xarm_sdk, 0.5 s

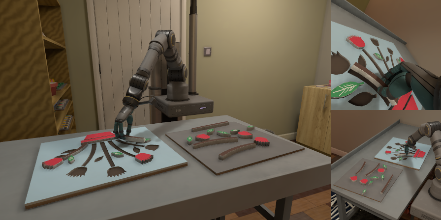R 462 -381 46, 0 0 -100, 58 -81 0, 11, tips 13 27 104, 18 50 106, 3 51 105. Base. Camera 1215 -472 329, -92 31 -24, 33 95 -2
arm.set_servo_cartesian([462.1, -381.2, 45.8, -179.9, -0.2, 35.7])
arm.set_gripper_position(113)
arm.move_thumb(12.6, 27.4, 103.9)
arm.move_index(17.8, 50.1, 105.5)
arm.move_middle(3.3, 51.4, 105.3)
base.move(0.0, 0.0, 0.0)

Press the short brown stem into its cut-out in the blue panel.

arm.set_servo_cartesian([461.5, -382.6, 39.1, -180.1, 0.0, 35.7])
arm.set_gripper_position(81)
arm.move_thumb(12.9, 28.8, 103.4)
arm.move_index(17.6, 48.7, 104.5)
arm.move_middle(3.3, 50.7, 105.1)
